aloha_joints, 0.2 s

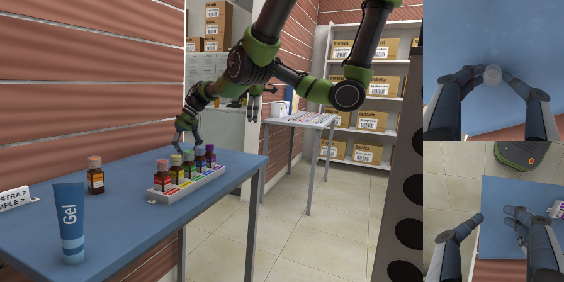R joints -13 3 113 -37 -104 -115, 478 -183 944, -3 6 -100, -42 90 7, 34, tips 0 -26 145, 12 25 147, -12 25 147. L joints -24 32 48 -37 -83 -84, 621 44 811, -3 -5 -100, 40 91 -6, 31, tips 0 24 146, 12 -23 147, -12 -24 147. Torso joints 686. Base. Camera -155 765 1091, 66 -72 -22, -73 -68 4
[-0.417, 0.565, 0.846, -0.645, -1.444, -1.474, 0.24, 0.000, 0.024, 0.146, 0.012, -0.023, 0.147, -0.012, -0.024, 0.147, -0.234, 0.053, 1.978, -0.638, -1.822, -2.002, 0.27, 0.000, -0.026, 0.145, 0.012, 0.025, 0.147, -0.012, 0.025, 0.147, 0.686, 0.000, 0.000, 0.000]

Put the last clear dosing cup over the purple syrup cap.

[-0.417, 0.564, 0.844, -0.645, -1.441, -1.472, 0.19, 0.000, 0.021, 0.145, 0.012, -0.020, 0.147, -0.012, -0.020, 0.147, -0.235, 0.052, 1.978, -0.638, -1.822, -2.002, 0.27, 0.000, -0.026, 0.145, 0.012, 0.026, 0.146, -0.012, 0.025, 0.147, 0.686, 0.000, 0.000, 0.000]
